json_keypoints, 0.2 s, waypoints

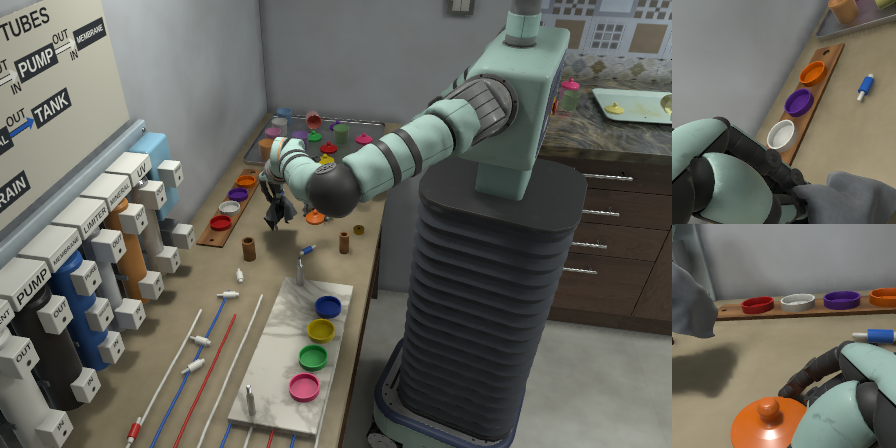R 433 112 870, -8 78 -62, 100 10 0, 32, tips 13 9 104, 13 70 105, 5 37 53. L 480 241 986, -3 -10 -99, -95 30 0, 0, tips 14 -33 105, 22 -40 105, 5 -39 105. Base. Camera -149 1184 1727, 35 -73 -59, -90 -44 0
{"right": {"points": [441.9, 17.4, 944.3, 407.0, 109.0, 870.3, 458.8, 114.0, 870.4], "thumb": [13.3, 8.9, 104.2], "index": [13.3, 69.8, 104.9], "middle": [5.3, 37.5, 53.2]}, "left": {"points": [483.2, 252.4, 1104.9, 470.0, 243.6, 985.5, 489.1, 237.5, 985.5], "thumb": [13.9, -33.2, 105.2], "index": [21.8, -40.3, 104.9], "middle": [5.1, -39.0, 105.2]}, "base": [0.0, 0.0, 0.000]}

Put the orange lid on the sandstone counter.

{"right": {"points": [441.9, 17.7, 942.6, 405.9, 109.0, 868.4, 459.9, 114.2, 868.4], "thumb": [13.3, 7.8, 104.3], "index": [13.2, 71.0, 105.0]}, "left": {"points": [501.1, 239.5, 1054.8, 487.7, 229.9, 935.5, 506.8, 223.9, 935.6], "thumb": [16.2, -64.9, 88.4], "index": [15.0, -26.5, 97.7], "middle": [2.9, -25.1, 96.4]}}
